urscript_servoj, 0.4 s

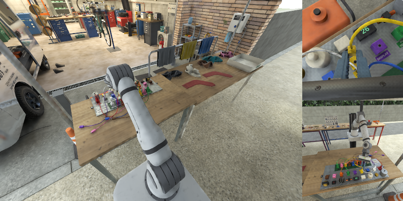R joints 1 53 74 -44 25 65, 840 -79 89, 54 -31 -79, -49 -87 0, 13. Torso joints 523. Base. Camera -7 106 708, 60 -39 -70, -54 -84 0
servoj([0.0170, 0.9174, 1.2947, -0.7717, 0.4391, 1.1280])
rq_move(226)
set_torso([0.523])
set_base([0.000, 0.000, 0.0000])

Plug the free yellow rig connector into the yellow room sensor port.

servoj([0.0179, 0.9267, 1.3084, -0.8064, 0.4221, 1.1616])
rq_move(254)
set_base([0.000, 0.000, 0.0001])
